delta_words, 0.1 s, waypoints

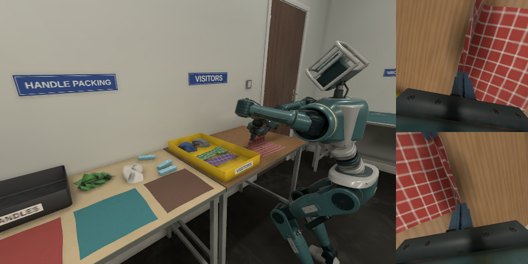R 506 437 1320, -35 91 22, -48 -38 79, 2. L 382 447 1218, -7 91 40, 58 37 -73, 2. Base. Camera 1287, -1 30 95, 100 2 0

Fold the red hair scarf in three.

R right 13 down 3 near 18 tipaway 9 cw 3 tipleft 6 close 2 L right 8 down 7 near 13 tipaway 9 ccw 1 tipleft 6 close 2 B500500500
